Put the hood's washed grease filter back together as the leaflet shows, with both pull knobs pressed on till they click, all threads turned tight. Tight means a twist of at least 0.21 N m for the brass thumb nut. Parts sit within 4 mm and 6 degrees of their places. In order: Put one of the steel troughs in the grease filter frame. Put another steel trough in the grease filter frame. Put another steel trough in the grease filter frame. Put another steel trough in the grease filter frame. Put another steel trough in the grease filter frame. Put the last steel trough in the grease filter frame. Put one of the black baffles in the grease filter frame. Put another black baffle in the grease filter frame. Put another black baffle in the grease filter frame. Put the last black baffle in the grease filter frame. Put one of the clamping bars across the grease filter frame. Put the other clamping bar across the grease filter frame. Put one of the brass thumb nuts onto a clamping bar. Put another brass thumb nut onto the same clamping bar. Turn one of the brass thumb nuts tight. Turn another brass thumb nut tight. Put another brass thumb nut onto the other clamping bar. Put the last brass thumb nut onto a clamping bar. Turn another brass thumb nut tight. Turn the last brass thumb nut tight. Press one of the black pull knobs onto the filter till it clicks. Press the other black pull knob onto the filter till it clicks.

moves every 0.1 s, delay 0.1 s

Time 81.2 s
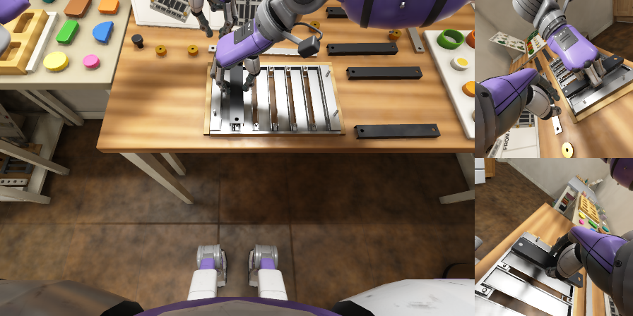C568 R501594329500600500400500500025t515527624i524567626m506567625r490542556e588523300 L490583357500600500400500504012t515466624i524440625m506440625r490460566e423537302 E500569

hold
hold
hold
R501501500499500500500
R502502500498501500500
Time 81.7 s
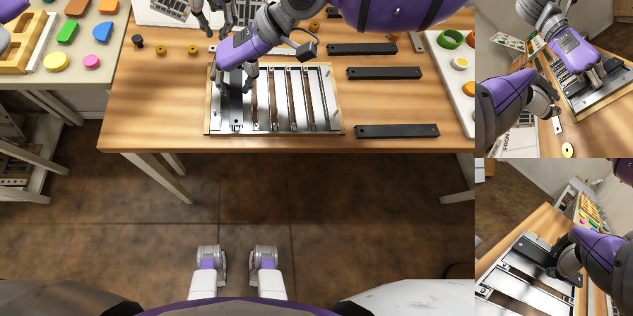C568 R501596329500600500400500500025t515527624i524567626m506567625r490542556e587524300 L490583357500600500400500504012t515466624i524440625m506440625r490460566e423537302 E500569

R502505500
R501507500
R500508500
R500506500
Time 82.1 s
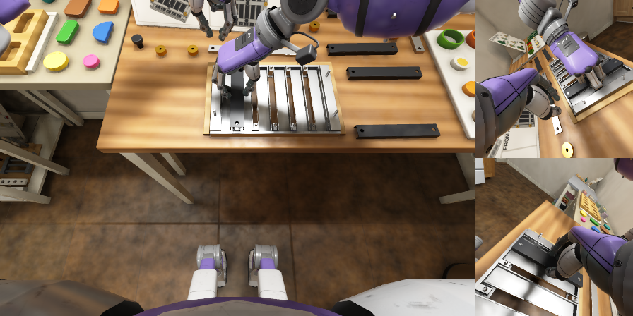C568 R502598329500600498400500501025t515527624i524567626m506567625r490542556e587526300 L490583357500600500400500504012t515466624i524440625m506440625r490460566e423537302 E500569

R500504500
Rt501522493m500491497r500501499
hold
R500500500
